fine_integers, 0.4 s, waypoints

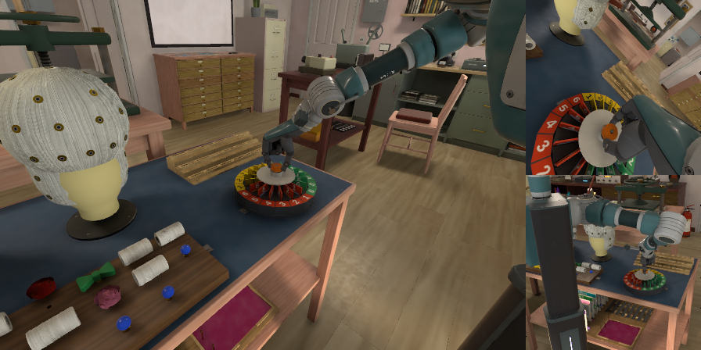R 169 -504 94, 0 1 -100, 84 -54 0, 15, tips 14 23 124, 15 63 125, 6 44 65, -10 41 58, -22 41 53. Base. Camera 272 102 414, -10 -86 -50, -100 9 4
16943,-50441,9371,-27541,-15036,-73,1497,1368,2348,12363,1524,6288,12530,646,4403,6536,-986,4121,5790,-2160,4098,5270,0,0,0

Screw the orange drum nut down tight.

16946,-50503,9436,-30675,-6930,-10,1572,1361,2218,12363,1532,6431,12533,648,4404,6558,-969,4145,5812,-2168,4125,5310,-2,16,4
